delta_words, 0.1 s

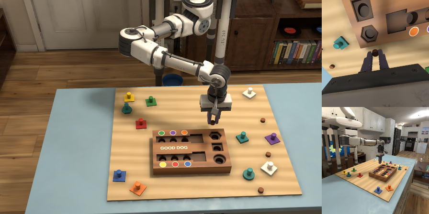R 202 1007 937, 0 100 0, -100 0 -4, 18. Base. Camera 1093, 0 71 71, 100 0 0

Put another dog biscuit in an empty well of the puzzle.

R left 48 up 2 near 29 tipaway 0 close 4 B500500500
